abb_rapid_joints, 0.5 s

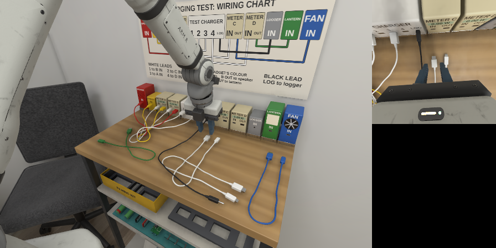R joints 50 32 107 5 27 -12, 437 -432 46, 19 -17 -97, -67 -75 0, 30. Torso joints 426. Base. Camera -108 -260 398, 85 -16 -50, -21 -98 -5
MoveAbsJ [49.7,32.0,106.7,4.6,26.8,-11.8], vmax, fine, tool0;
g_MoveTo 29.8;
Set_torso [425.8];
Set_base [0.0,0.0,0.0];

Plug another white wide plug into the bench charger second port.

MoveAbsJ [49.6,34.9,107.5,4.9,23.1,-11.6], vmax, fine, tool0;
Set_base [0.0,-0.1,0.0];
